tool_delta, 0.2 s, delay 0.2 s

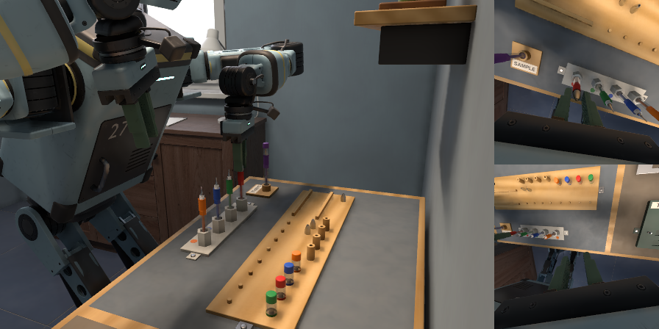R -160 131 593, 10 97 22, -15 24 -96, 26. L -24 292 940, 0 100 0, -30 0 -95, 21. Base. Camera 414, -1 30 96, 100 2 0

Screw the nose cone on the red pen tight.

R500500501 L501500500500500407500
